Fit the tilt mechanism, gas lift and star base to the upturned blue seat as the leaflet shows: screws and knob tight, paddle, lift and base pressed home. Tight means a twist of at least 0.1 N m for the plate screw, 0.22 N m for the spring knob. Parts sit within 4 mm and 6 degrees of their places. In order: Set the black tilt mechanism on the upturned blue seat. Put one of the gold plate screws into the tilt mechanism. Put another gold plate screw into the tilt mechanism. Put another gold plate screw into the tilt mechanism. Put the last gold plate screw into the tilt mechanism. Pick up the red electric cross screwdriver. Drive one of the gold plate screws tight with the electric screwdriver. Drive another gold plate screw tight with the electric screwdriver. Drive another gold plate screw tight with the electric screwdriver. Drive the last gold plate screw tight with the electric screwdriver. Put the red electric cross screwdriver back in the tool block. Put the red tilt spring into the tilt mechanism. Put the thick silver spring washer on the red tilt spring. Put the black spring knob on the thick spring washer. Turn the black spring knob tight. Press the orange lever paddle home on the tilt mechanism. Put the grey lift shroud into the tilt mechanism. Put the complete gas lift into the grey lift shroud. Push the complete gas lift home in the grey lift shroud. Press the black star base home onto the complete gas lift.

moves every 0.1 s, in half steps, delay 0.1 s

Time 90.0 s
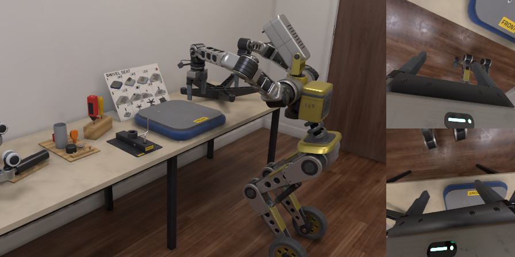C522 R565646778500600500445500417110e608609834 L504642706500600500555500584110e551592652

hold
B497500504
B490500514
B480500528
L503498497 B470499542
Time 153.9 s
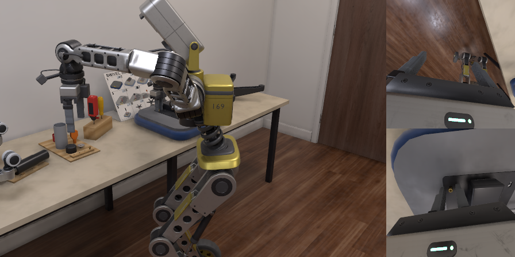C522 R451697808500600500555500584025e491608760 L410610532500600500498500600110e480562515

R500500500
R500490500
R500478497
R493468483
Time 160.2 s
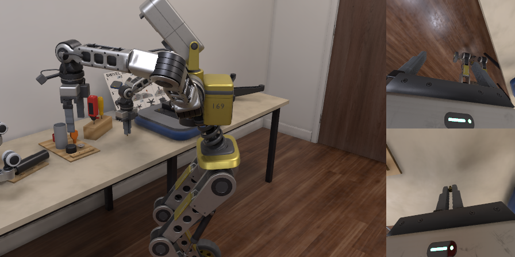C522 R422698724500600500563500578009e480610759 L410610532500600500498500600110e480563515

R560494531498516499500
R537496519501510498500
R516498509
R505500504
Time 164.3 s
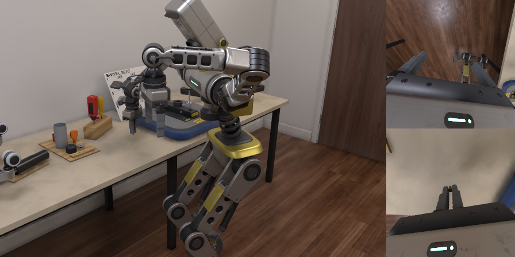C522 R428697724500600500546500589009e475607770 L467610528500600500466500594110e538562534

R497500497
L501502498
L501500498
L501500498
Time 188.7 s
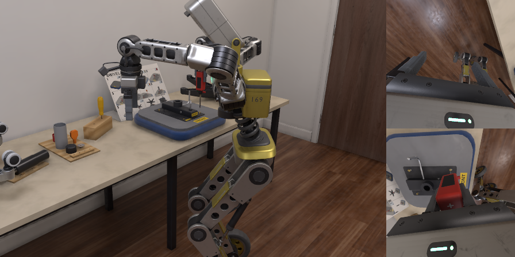C522 R511649801500600500587500451042e575593769 L448610558500600500500500600110e518563540

R498516499
R498522499
R498522499
R500518500
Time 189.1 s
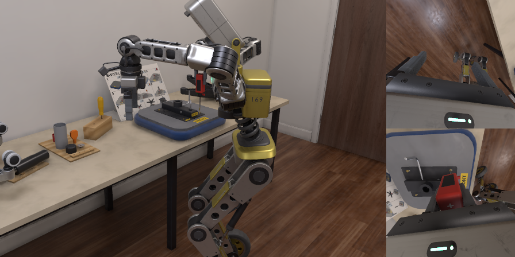C522 R510654800500600500587500451042e575593769 L448610558500600500500500600110e518563540

R500514500
R500512500
R500514500
hold
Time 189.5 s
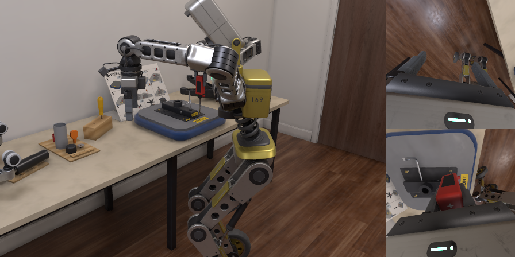C522 R510655800500600500587500451042e575593770 L449611558500600500500500600110e518563540

R500516500
hold
hold
R500516500
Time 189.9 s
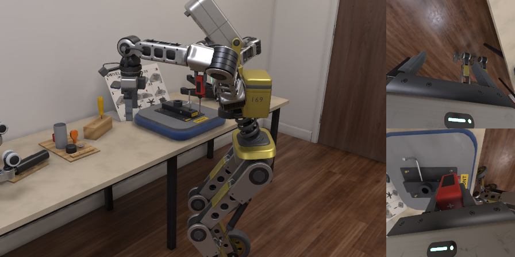C522 R510655800500600500587500451042e575593770 L449611558500600500500500600110e518563540

hold
R500516500
hold
R500516500
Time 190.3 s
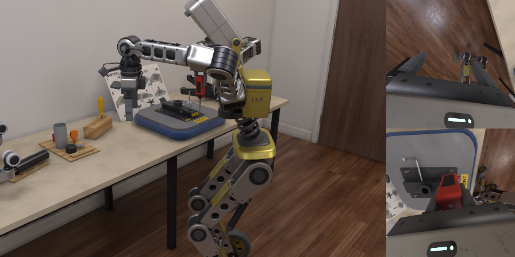C522 R510655800500600500587500451042e575593770 L449611558500600500500500600110e518563540

R500516500
hold
R500516500
hold
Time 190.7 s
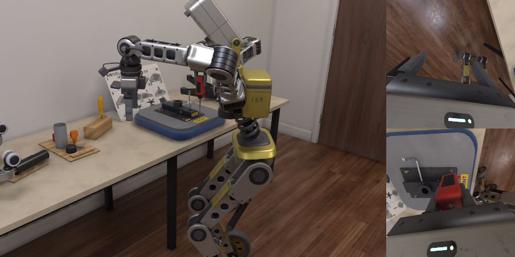C522 R510655800500600500587500451042e575593770 L449611558500600500500500600110e518563540

R500516500
hold
R499516502
hold
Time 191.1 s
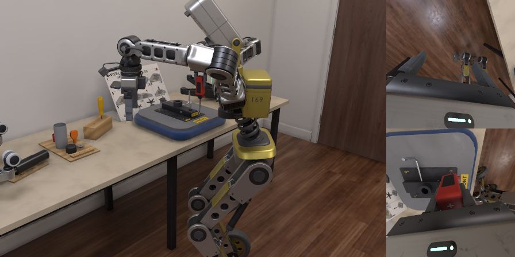C522 R510655800500600500587500451042e575593770 L449611558500600500500500600110e518563540

R500516500
R500516500
hold
R500516500
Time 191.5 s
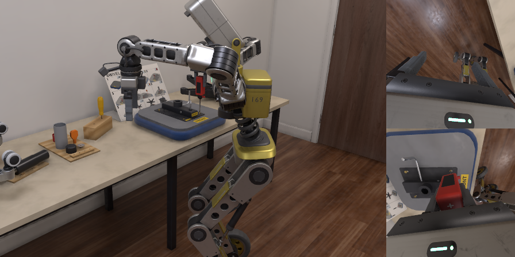C522 R510656800500600500587500451042e575593770 L449611558500600500500500600110e518563540

R500516500
hold
hold
R500516500
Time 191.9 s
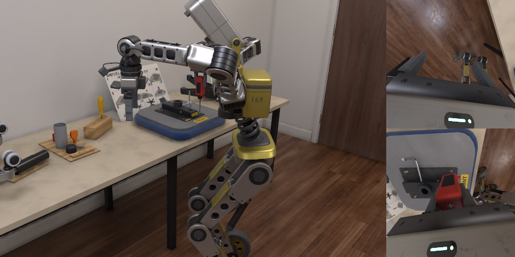C522 R510656800500600500587500451042e575593770 L449611558500600500500500600110e518563540

hold
hold
hold
hold
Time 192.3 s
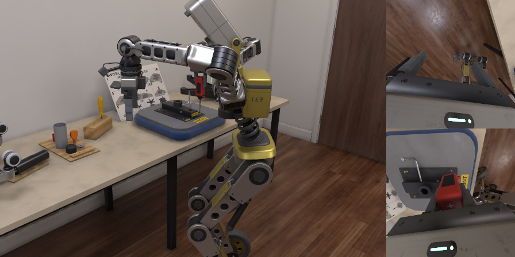C522 R510656800500600500588500452042e575593770 L449611558500600500500500600110e518563540

hold
hold
hold
hold
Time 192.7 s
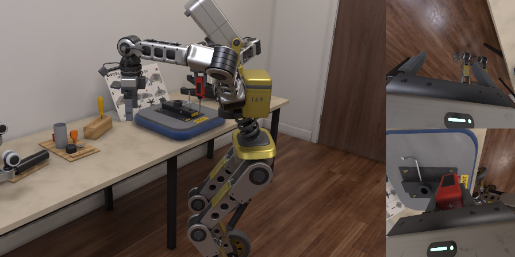C522 R510656800500600500588500453042e575593770 L449611558500600500500500600110e518563540

hold
hold
R502512501499506502500
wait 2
R500508500499504502500
R500504500499502502500
R500494500499500502500
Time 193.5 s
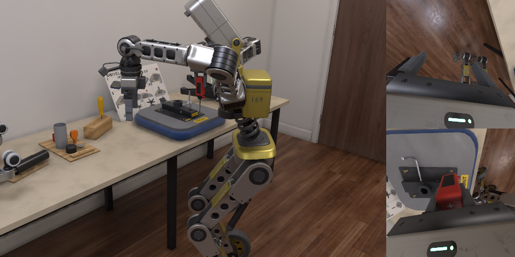C522 R510656800500600500588500453042e575593770 L448611558500600500500500600110e518563540

R500484500
R500478500
R498476499
R500490500
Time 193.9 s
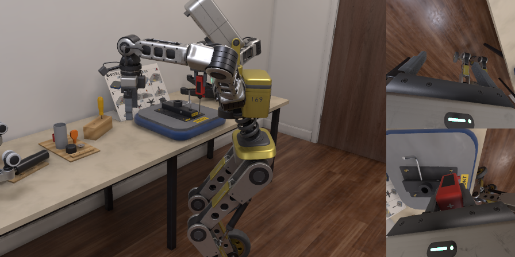C522 R510653800499600500588500453042e575593769 L448610558500600500500500600110e518563540

hold
hold
hold
R480486517e477508517
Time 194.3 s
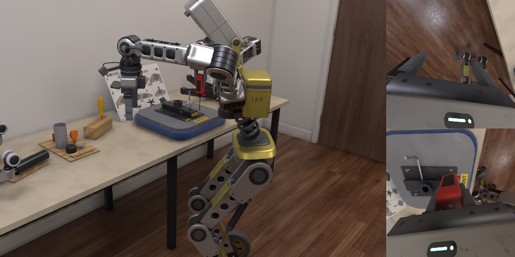C522 R510653801500600499588500453042e575593769 L448610558500600500500500600110e518563540

R460474537e458512530
R445472551
R437472557
R433472559
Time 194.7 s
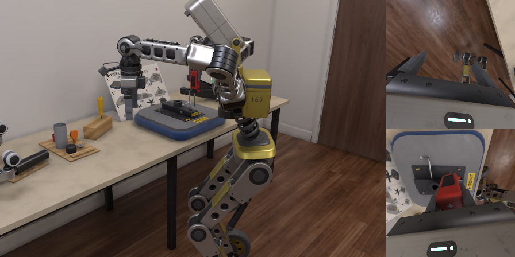C522 R499647811500600499588500453042e562595777 L448610558500600500500500600110e518562540

R433474561
R433478561
R433486561
R433500561
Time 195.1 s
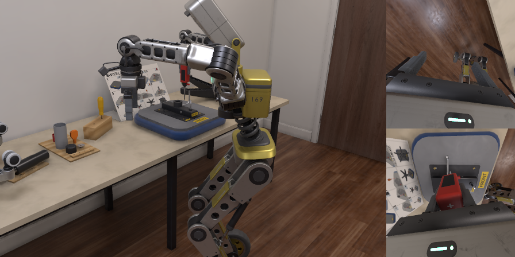C522 R484643824500600499588500453042e542600783 L448610558500600500500500600110e518562540

R436514558
R452524543
R468526528
R487514515
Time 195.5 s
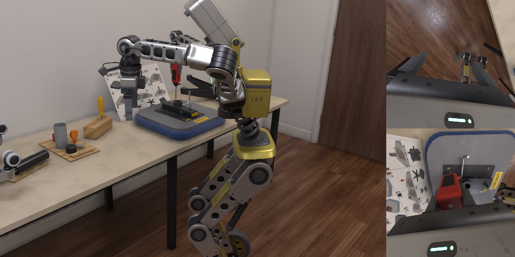C522 R473648833500600499588500453042e522607783 L448610558500600500500500600110e518562540

R496504505
hold
hold
R500502500
R503508500
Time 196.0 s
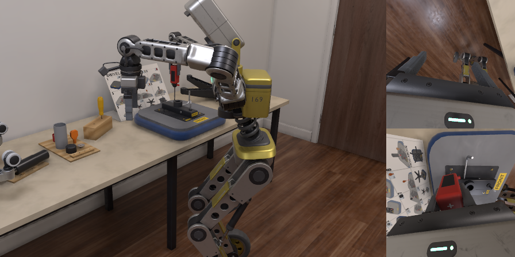C522 R472649834500600499588500453042e521607783 L448610558500600500500500600110e518562540

R503516500
R503520500
R501520498
R501518498
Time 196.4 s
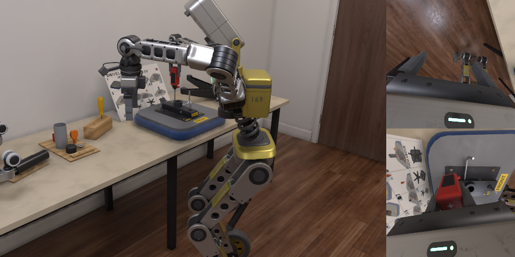C522 R473653834500600499588500453042e523608783 L448610558500600500500500600110e518562540

R501514498
R500512500
R499512502
hold
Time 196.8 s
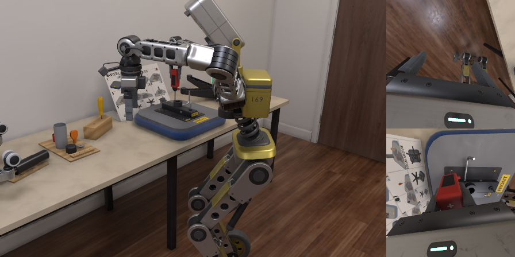C522 R473655834499600500588501453042e524608783 L449611558500600500500500600110e518562540

hold
R499514502
hold
hold
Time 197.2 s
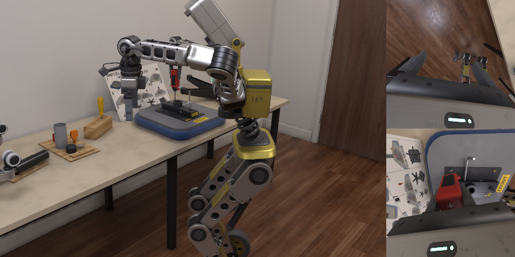C522 R473655834499600500588501453042e524608783 L449611558500600500500500600110e518562540

hold
R499514502
hold
R499514502
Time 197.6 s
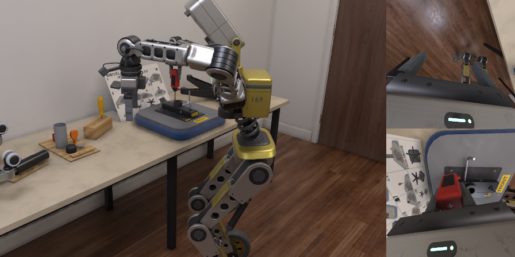C522 R473655834499600500588501453042e524608783 L449611558500600500500500600110e518562540

hold
R499514502
hold
R499514502
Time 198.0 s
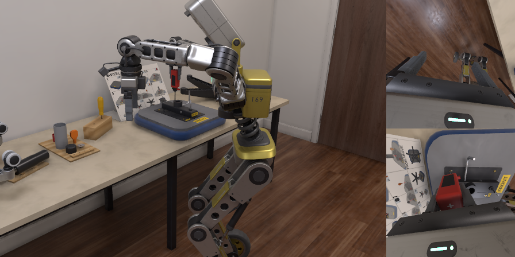C522 R473655834499600500588501453042e524608783 L449611558500600500500500600110e518562540

hold
R499514502
hold
R499514502
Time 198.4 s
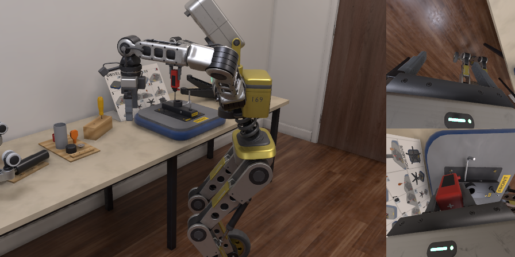C522 R473656834499600500588501453042e524608783 L449611558500600500500500600110e518562540

hold
R499514502
hold
R499514502
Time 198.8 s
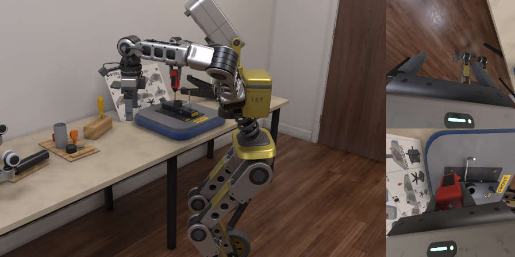C522 R473656834499600500588501453042e524608783 L449611558500600500500500600110e518562540

hold
R499514502
hold
R499514502
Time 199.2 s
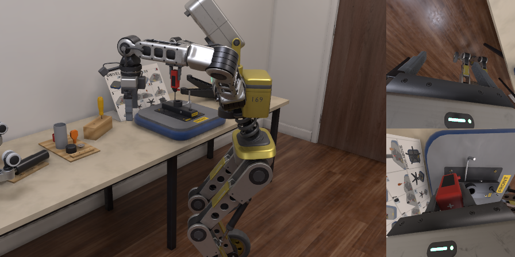C522 R473656834499600500588501453042e524608783 L449611558500600500500500600110e518562540

hold
hold
hold
hold
